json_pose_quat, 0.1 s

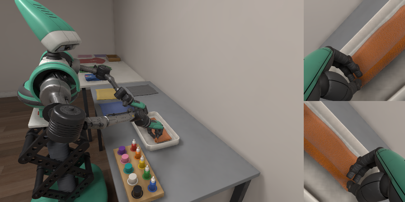R 483 -339 866, 14 -1 -99, 97 18 14, 1, tips 17 43 122, 24 59 125, 7 58 125, -10 43 56, -22 42 51. L 489 -125 865, 15 -1 -99, -96 24 -15, 0, tips 17 -44 122, 25 -59 125, 6 -57 125, -10 -43 56, -22 -42 51. Base. Camera 116 -1014 1446, 40 81 -43, 90 -42 5
{"right": {"position": [0.483, -0.339, 0.866], "rotation": [0.058, 0.638, 0.766, 0.042], "gripper": 0.001, "thumb": [0.017, 0.043, 0.122], "index": [0.024, 0.059, 0.125], "middle": [0.007, 0.058, 0.125], "ring": [-0.010, 0.043, 0.056], "little": [-0.022, 0.042, 0.051]}, "left": {"position": [0.489, -0.125, 0.865], "rotation": [0.057, -0.613, 0.786, -0.054], "gripper": 0.000, "thumb": [0.017, -0.044, 0.122], "index": [0.025, -0.059, 0.125], "middle": [0.006, -0.057, 0.125], "ring": [-0.010, -0.043, 0.056], "little": [-0.022, -0.042, 0.051]}, "base": [0.000, 0.000, 0.000]}

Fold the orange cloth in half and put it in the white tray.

{"right": {"position": [0.474, -0.340, 0.858], "rotation": [0.060, 0.639, 0.766, 0.045], "gripper": 0.000, "thumb": [0.019, 0.064, 0.112], "index": [0.021, 0.047, 0.120], "middle": [0.006, 0.046, 0.119], "ring": [-0.010, 0.042, 0.056], "little": [-0.021, 0.042, 0.051]}, "left": {"position": [0.481, -0.124, 0.857], "rotation": [0.061, -0.612, 0.786, -0.057], "thumb": [0.018, -0.063, 0.112], "index": [0.022, -0.047, 0.120], "middle": [0.006, -0.046, 0.119], "ring": [-0.010, -0.042, 0.056], "little": [-0.021, -0.041, 0.052]}}
